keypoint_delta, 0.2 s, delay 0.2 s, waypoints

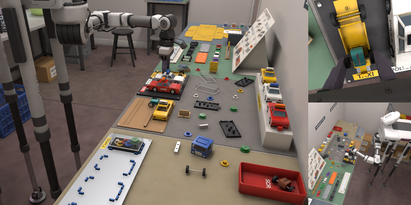R 60 482 1233, -1 100 0, -27 -1 -96, 51. Base. Camera 1322, 0 47 88, 100 -1 0

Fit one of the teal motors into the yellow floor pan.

R499508499499499492505500511 B500501500
